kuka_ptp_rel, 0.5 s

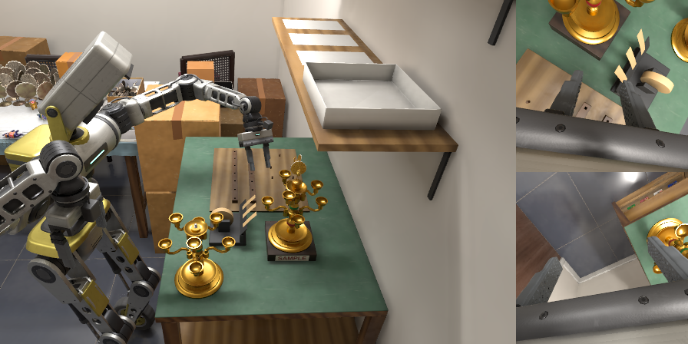R joints 156 73 -115 118 -54 115 -131, 280 -319 348, 0 0 -100, 0 100 0, 110. L joints 104 57 -99 85 -66 64 -29, 551 250 215, 31 -45 -84, -81 -59 2, 48. Torso joints 428. Base. Camera 735 -818 966, -14 80 -58, 98 21 5

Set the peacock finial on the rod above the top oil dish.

R: PTP_REL {A1 -0.03, A2 0.02, A3 -0.02, A4 -0.02, A5 -0.05, A6 -0.01, A7 -0.05}
L: PTP_REL {A1 -0.60, A2 9.49, A3 -6.06, A4 -1.61, A5 -12.99, A6 -13.64, A7 21.79}
